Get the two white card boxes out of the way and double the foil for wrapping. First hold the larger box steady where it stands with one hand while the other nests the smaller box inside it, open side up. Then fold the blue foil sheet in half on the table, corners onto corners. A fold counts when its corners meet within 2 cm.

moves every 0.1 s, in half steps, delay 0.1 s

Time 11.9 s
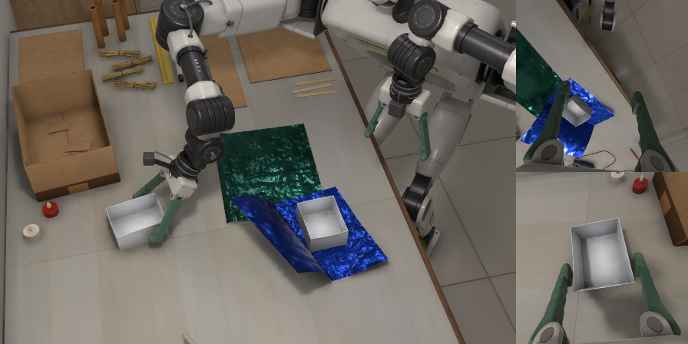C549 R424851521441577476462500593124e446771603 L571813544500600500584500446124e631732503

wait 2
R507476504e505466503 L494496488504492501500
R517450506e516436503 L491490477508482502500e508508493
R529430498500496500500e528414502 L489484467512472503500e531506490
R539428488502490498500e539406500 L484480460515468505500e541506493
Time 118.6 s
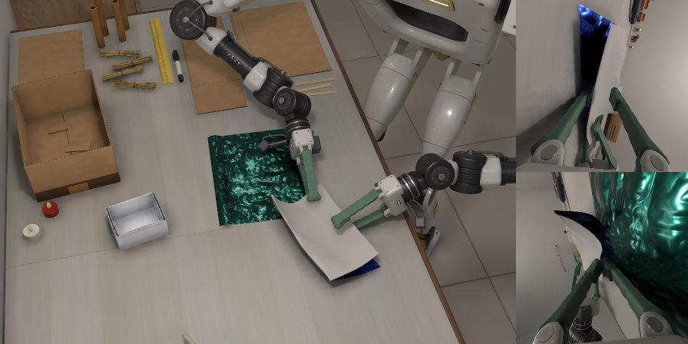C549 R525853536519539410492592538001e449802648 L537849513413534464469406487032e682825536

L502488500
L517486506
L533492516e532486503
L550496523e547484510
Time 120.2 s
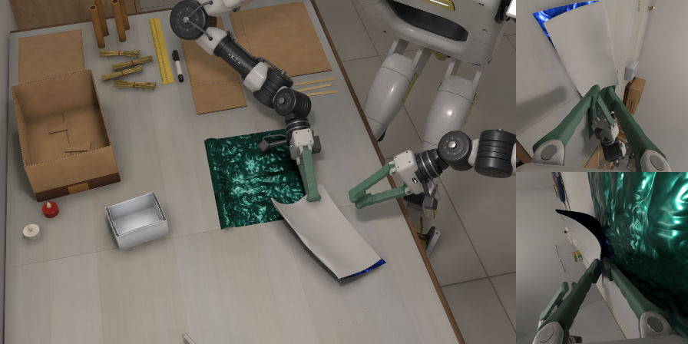C549 R525853536519539410492592538001e449802648 L544834520417556495444417502007e684797510

L438506486501530478500
L445504490500526480493
L459504493502520484500
L475502494502512490500
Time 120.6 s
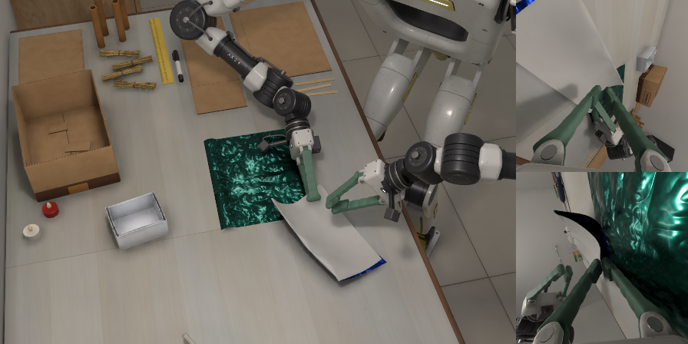C549 R525853536519539410492592538001e449802648 L531835518428568513434426514000e661791501

hold
L498500500
L500500502498500500500
hold
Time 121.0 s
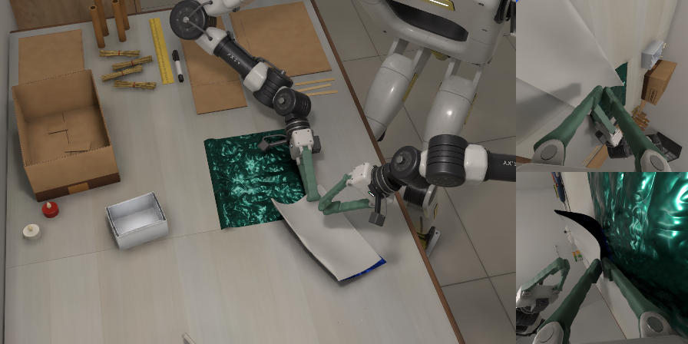C549 R525853536519539410492592538001e449802648 L528835517431571517431429517000e654788499

hold
hold
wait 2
L496500499500502500500
R500504500 L475498501500508500500e475488494
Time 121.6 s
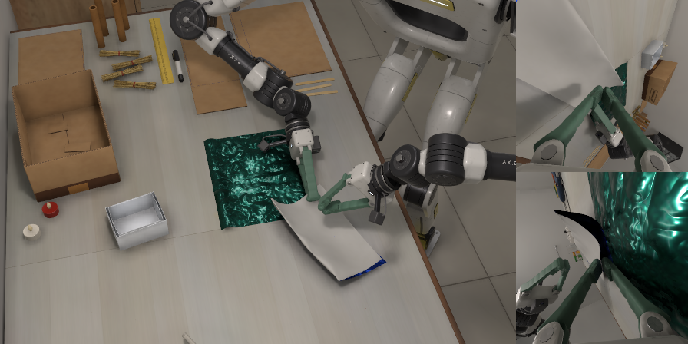C549 R525853536519539410492592538001e449802648 L528835517432571517431429518000e654788499

L451496501500516500500
L432494501500522500500
L426494502500524500500
L430498503500524500500
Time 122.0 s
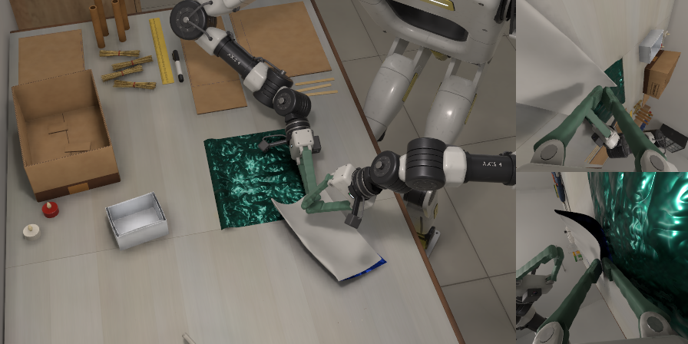C549 R525853536519539410492592538001e449802648 L517834518434571526434429526000e644785498

R500506500 L438504503500520500500
L456514503500512500500
L475524501
L486528497
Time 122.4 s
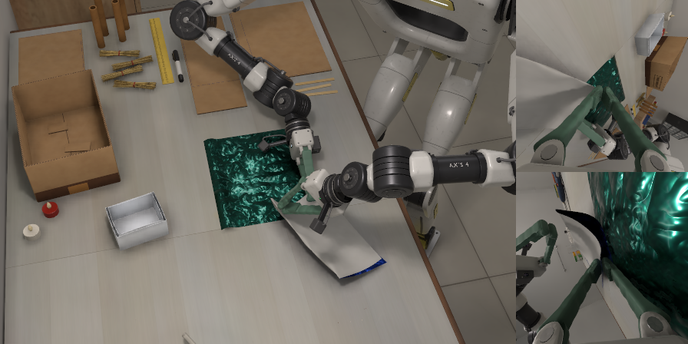C549 R525853536519539410492592538001e449802648 L505836518438571534438429534000e627782500

L489528493498500500500
L488526491
L488526491500500500500
L490528492
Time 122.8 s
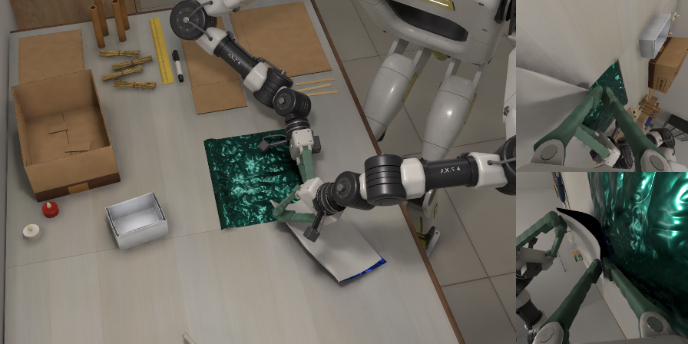C549 R525853536519539410492592538001e449802648 L503841517438571534438430535000e624783501

L490528492
L492526492
L495524493
L499516496
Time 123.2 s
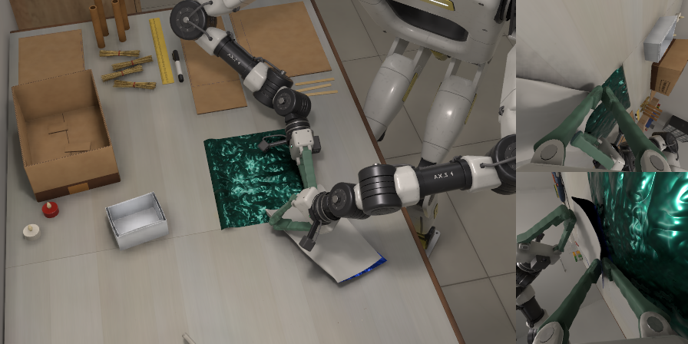C549 R525853536519539410492592538001e449802648 L501847515438571534438429535000e621785503

hold
hold
L500502500
hold
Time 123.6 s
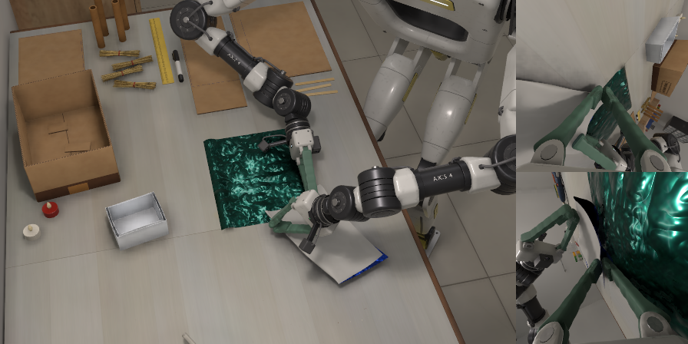C549 R525853536519539410492592538001e449802648 L501849515438571534438429535000e621786503

hold
hold
hold
hold
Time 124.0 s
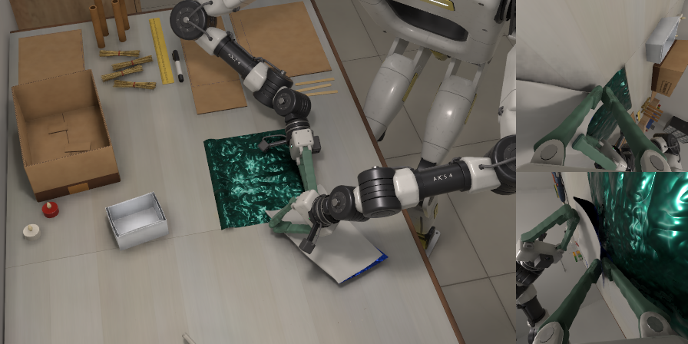C549 R525853536519539410492592538001e449802648 L501849515438571534438429535000e621786503

hold
hold
hold
hold
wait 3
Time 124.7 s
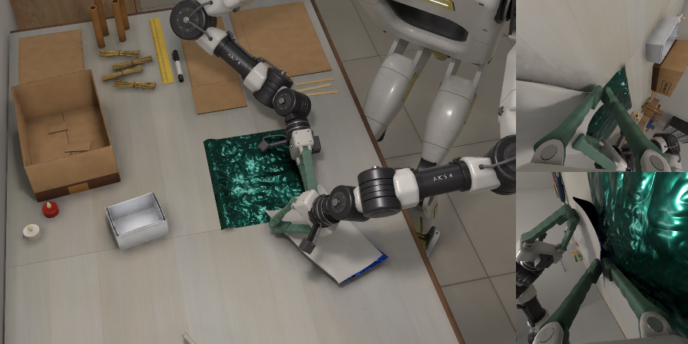C549 R525853536519539410492592538001e449802648 L501849515438571534438429535000e621786503

hold
hold
hold
hold
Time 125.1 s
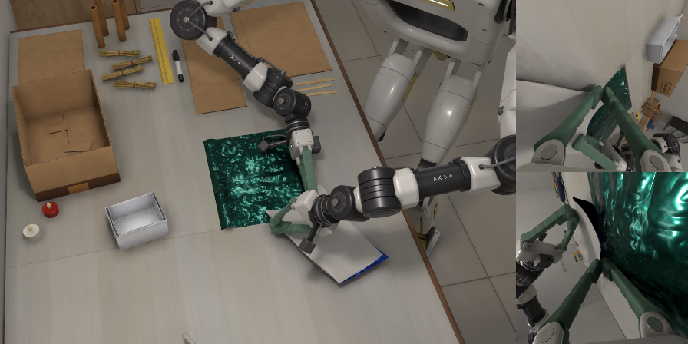C549 R525853536519539410492592538001e449802648 L501849515438571534438429535000e621786503

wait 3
L498508500
L498514500
L498516500
L500516498
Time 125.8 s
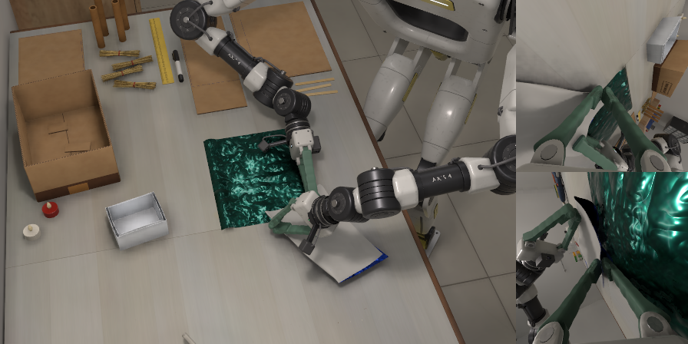C549 R525853536519539410492592538001e449802648 L500850515438571534438429535000e620786504

L500516498
L500516500
L498516500
L498516498
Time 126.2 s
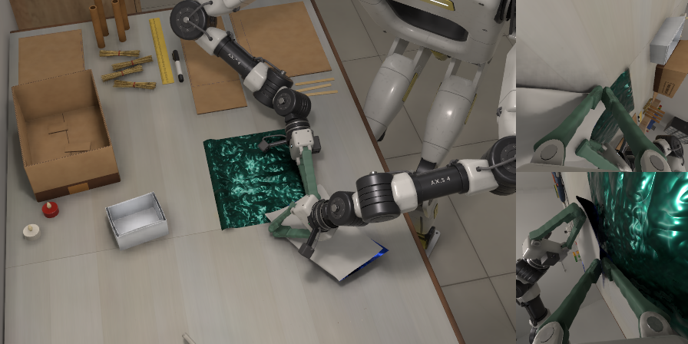C549 R525853536518539410492592538001e449802648 L500853515438571534438429535000e620787504

L500512498
hold
hold
hold
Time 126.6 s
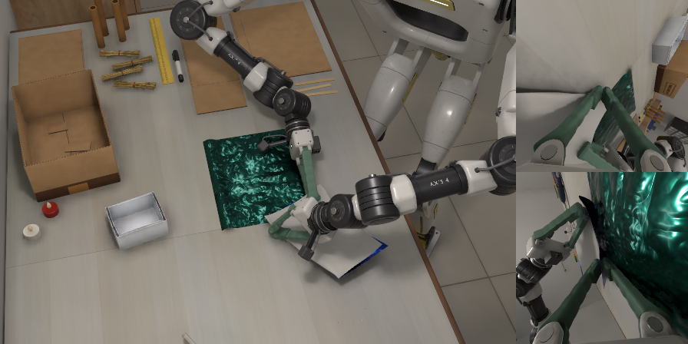C549 R525853536518539410492592538001e449802648 L500855515438571534438429535000e619788505

R500496500
R500486500502498498500
R502480498507498489500
R502482498513500480500
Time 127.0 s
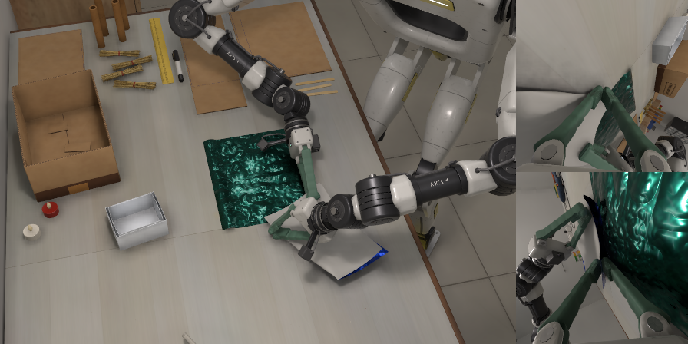C549 R524851535519540410493592539001e448801648 L500855515438571534438429535000e619788505

R500484500518500475500
R500488500520498474500
R500490500520498474500e478450487
R500492500521498472500e481450485 L498504498
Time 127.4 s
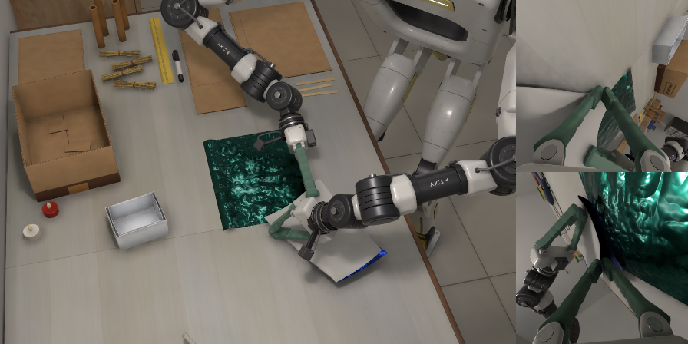C549 R524849535526546415507587549001e444793647 L500855515438571535438429535000e620788505

R500492500523498470500
R498490498525498471500
R498490500525500471500
R498492500523500468500
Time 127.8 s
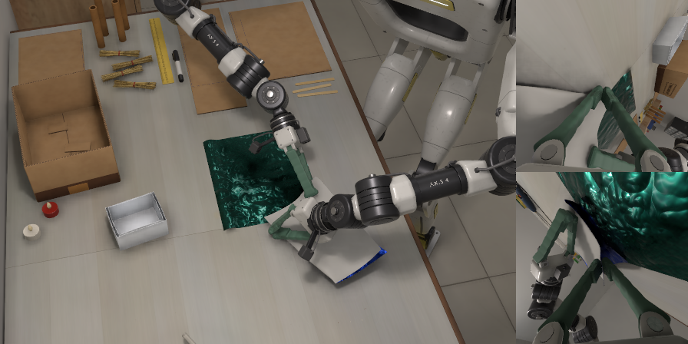C549 R524847535537553424526573563001e441784645 L500855515438571535438429535000e619788505

R498494498523498468500
R498494498523498470500
R498496498523498470500
R498498500523500470500
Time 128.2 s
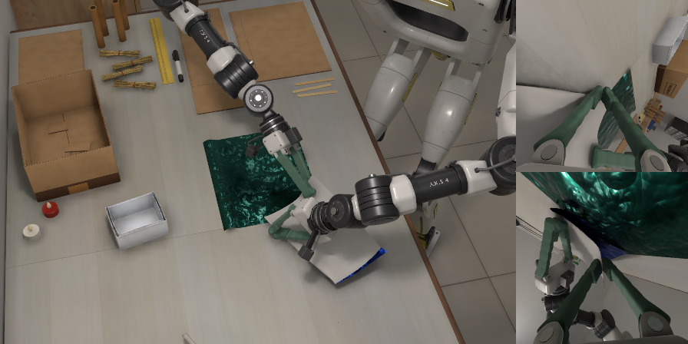C549 R523845534550555433541554574001e439779644 L500855515438571534438429535000e619788505

R498496500521500472500e500490490
R498498498518498473500
R498498498518498475500
R500498498517500479500
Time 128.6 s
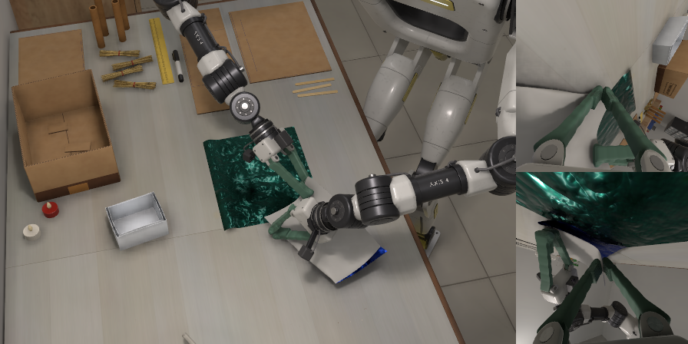C549 R523845534561553441549533581001e439778642 L500855515438571534438429535000e619788505

R500500500511500488500
R500500500
hold
hold
R502500500492500510500
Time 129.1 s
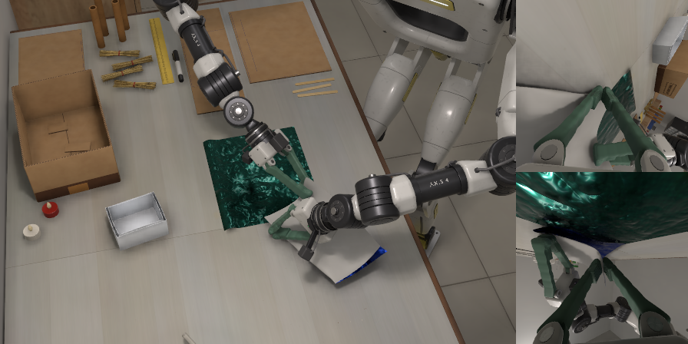C549 R523845534565552444551524582001e440778641 L500855515438571534438429535000e619788505

R503502503483500521500
R503502503480500526500
R502504502479500528500
R502504502479500528500e499500504
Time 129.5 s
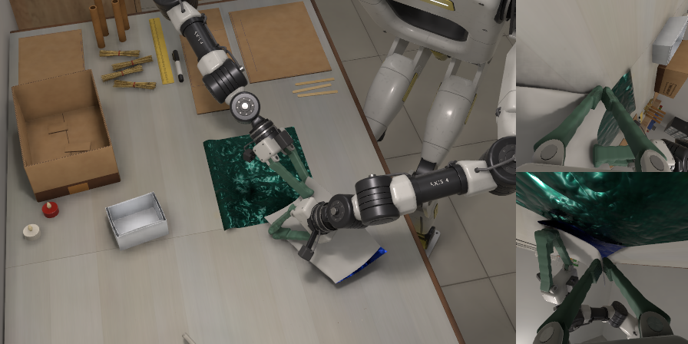C549 R523845534558554439548538579001e439778642 L500855515438571534438429535000e619788505

R503504503479500528500
R502504502479500528500
R502504502479500528500
R500504500477500528500
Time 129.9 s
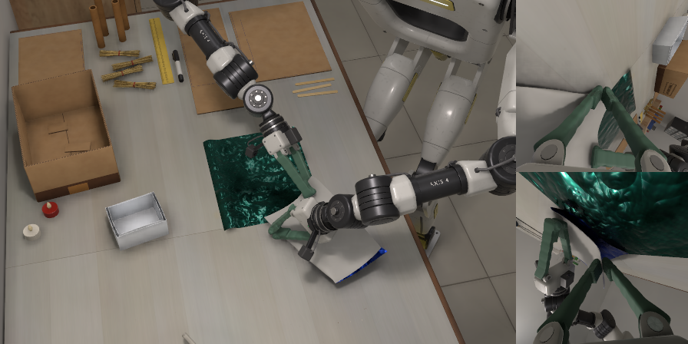C549 R524846534547555432538558573001e439779643 L500855515438571534438429535000e619788505

R500504500477500528500
R500504500477500528500e507522506
R500502500479500528500
R500504500479500528500
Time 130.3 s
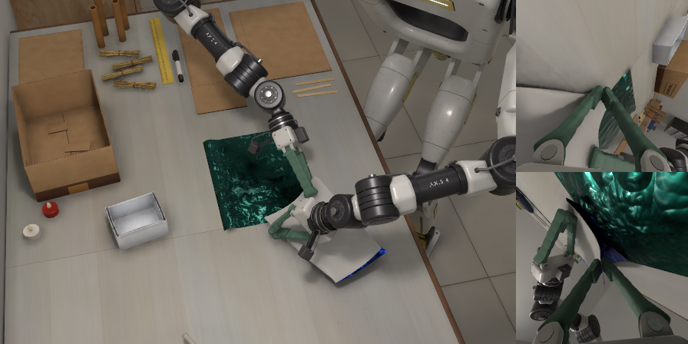C549 R524846535537552423524575562001e440783644 L500855515438571534438429535000e619788505

R500506502479500528500
R500506502478502526500
R500504500478502526500
R500504500480500526500
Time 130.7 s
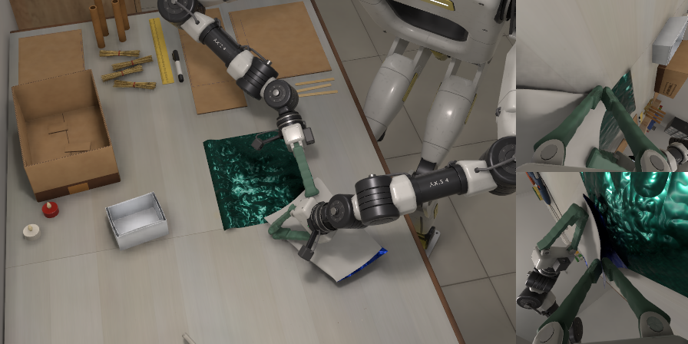C549 R524847535528548417509585552001e443790646 L500855515438571534438429535000e619788505

R498504500480500526515
R498504500486502515500e514526501
R498502500495502505500
hold
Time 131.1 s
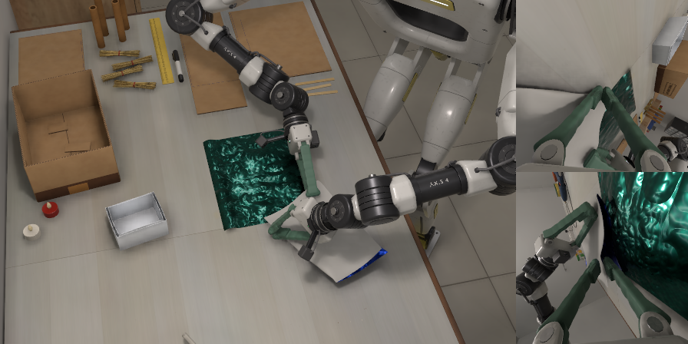C549 R524848535520540410493592539013e447798648 L500855515438571534438429535000e619788505

R498500500500500500508
R500500500
R498496502
R491494521
